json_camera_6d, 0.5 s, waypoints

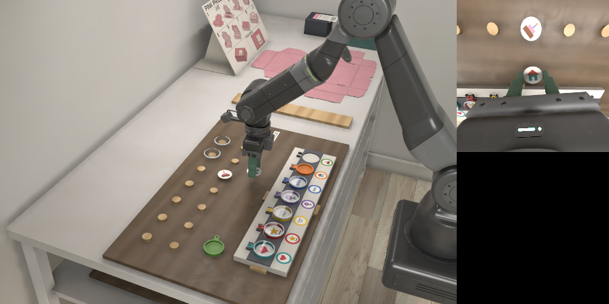R 72 45 1387, -2 82 57, 29 -54 79, 40. Base. Camera 886, 2 -83 -56
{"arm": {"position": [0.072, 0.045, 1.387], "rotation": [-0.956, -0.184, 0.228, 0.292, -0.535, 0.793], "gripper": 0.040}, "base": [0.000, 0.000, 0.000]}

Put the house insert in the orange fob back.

{"arm": {"position": [0.187, 0.032, 1.417], "rotation": [-0.926, -0.229, 0.300, 0.376, -0.518, 0.768], "gripper": 0.035}, "base": [0.000, 0.000, 0.000]}
